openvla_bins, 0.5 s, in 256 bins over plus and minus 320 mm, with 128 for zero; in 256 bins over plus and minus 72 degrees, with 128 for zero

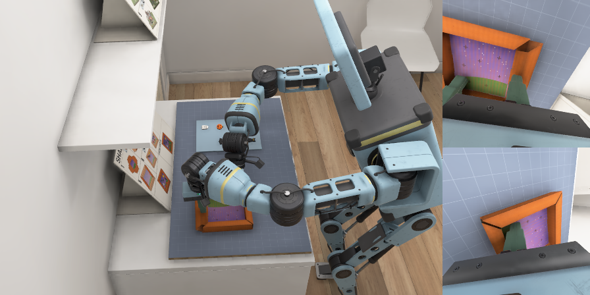R 56 184 1607, 5 96 26, 5 26 -96, 0. L -62 209 1565, 8 71 69, -99 10 1, 0. Base. Camera 1279, -2 -72 -70

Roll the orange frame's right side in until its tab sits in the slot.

128 128 128 128 128 128 0 129 127 127 128 128 128 0 128 128 128
